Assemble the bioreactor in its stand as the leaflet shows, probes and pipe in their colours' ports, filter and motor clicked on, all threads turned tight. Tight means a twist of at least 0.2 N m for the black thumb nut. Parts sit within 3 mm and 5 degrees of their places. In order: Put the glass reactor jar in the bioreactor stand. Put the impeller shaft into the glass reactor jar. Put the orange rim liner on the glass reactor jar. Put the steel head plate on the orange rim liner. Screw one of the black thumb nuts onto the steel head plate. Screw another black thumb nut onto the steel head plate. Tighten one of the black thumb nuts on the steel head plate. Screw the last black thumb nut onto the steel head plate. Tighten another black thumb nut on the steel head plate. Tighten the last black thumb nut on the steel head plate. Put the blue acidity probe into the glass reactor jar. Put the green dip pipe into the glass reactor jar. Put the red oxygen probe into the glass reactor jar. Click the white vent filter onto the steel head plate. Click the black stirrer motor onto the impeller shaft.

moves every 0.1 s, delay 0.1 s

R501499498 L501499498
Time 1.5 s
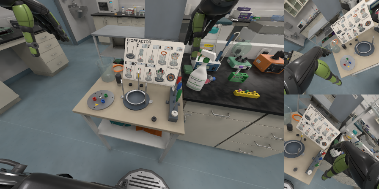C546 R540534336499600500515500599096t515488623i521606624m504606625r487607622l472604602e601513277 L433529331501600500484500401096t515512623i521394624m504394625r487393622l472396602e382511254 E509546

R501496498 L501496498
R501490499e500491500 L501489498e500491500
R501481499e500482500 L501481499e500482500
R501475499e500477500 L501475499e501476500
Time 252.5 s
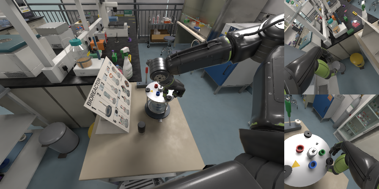C546 R539599343500600500591500542043t514516624i524575625m506575625r490541566l479539560e584521314 L383539301500600500526500403032t515477624i521429625m504430625r488429621l473428609e369547232 E485546

R507500513
R509500514t502507500
R514499512t503511500
R517499505t501512500
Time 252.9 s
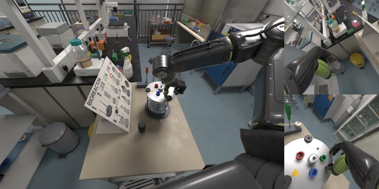C546 R542599348500600500591500542044t517516625i524575625m506575625r490541566l479539560e587523314 L383539301500600500526500403032t515477624i521429625m504430625r488429621l473428609e370547232 E485546

R518499497
R514499489t499501500
R508499485t499497500e507497495
R501499485
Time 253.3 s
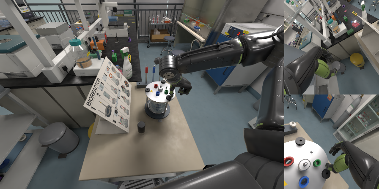C546 R547599345500600500591500542037t516522624i524575625m506575625r490541566l479539560e591523311 L382539301500600500526500403032t515477624i521429625m504430625r488429621l473428609e369547232 E485546

R495499486t499497500
R489500489t498495500
R484500494t499492500
R483500501t500488501
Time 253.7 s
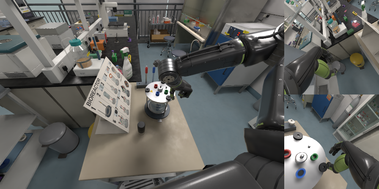C546 R544599341500600500591500542029t512531622i524575625m506575625r490541566l479539560e588522312 L382539301500600500526500403032t515477624i521429625m504430625r488429621l473428609e369547232 E485546

R483500506t502483503
R485499506t506478504
R488499503t510474504
Rt512470504
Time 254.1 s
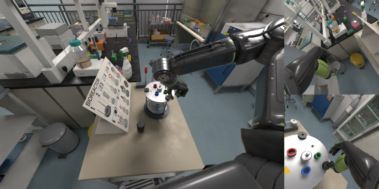C546 R541599343501600500591500542025t505535620i524575625m506575625r490541566l479539560e584522314 L382539302499600500526500403032t515477624i521429625m504430625r488429621l473428609e368547232 E485546

Rt515467504
R492499501t517466504i500498500m500498500
R505497498t520463504
R518495495t522462503
R514493496t521466500
